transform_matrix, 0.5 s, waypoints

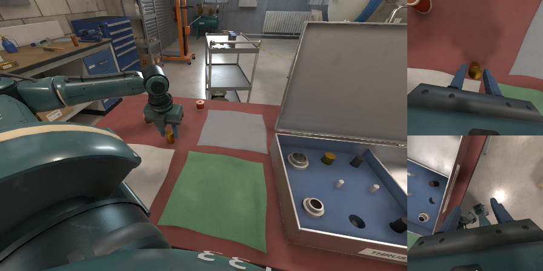R 358 -257 170, 17 -6 -98, -35 -94 -1, 68. L 341 457 42, 14 10 -99, 54 -84 -1, 38. Base. Head 43 40. Camera 91 58 415, 56 52 -64, 68 -73 0
right matrix: 0.921 -0.352 0.170 0.358 -0.347 -0.936 -0.056 -0.257 0.179 -0.007 -0.984 0.170; gripper: 0.068
left matrix: 0.829 0.541 0.137 0.341 0.533 -0.841 0.097 0.457 0.168 -0.007 -0.986 0.042; gripper: 0.038
base: 0.000 0.000 0.000
head: 0.751 0.699

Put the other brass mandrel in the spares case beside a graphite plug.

right matrix: 0.925 -0.341 0.166 0.358 -0.337 -0.940 -0.052 -0.257 0.174 -0.008 -0.985 0.170
left matrix: 0.830 0.541 0.138 0.341 0.532 -0.841 0.097 0.457 0.169 -0.006 -0.986 0.042; gripper: 0.034
head: 0.750 0.699
